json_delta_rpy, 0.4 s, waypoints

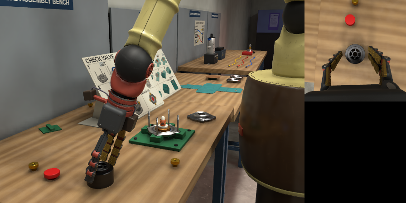R 610 311 43, 34 -7 -94, -19 -98 0, 92. Base. Camera 424 967 390, 8 -96 -26, -100 -8 0

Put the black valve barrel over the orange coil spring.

{"arm": {"position": {"x": 0.1, "y": -0.6, "z": -3.0}, "grip": 0.45}}
